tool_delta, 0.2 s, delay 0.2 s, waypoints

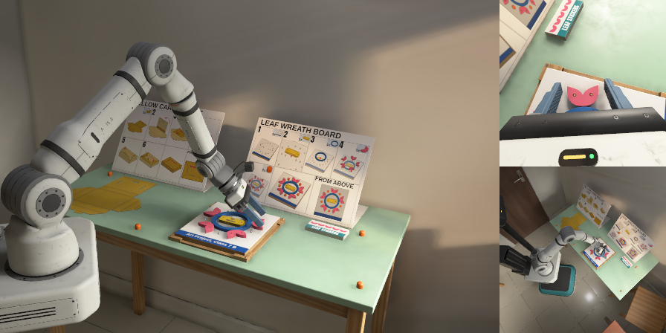R 58 658 1334, 69 72 -7, -10 -1 -100, 69. Camera 1488, 1 35 94, 100 -4 0

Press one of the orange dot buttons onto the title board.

R560554519499500502500
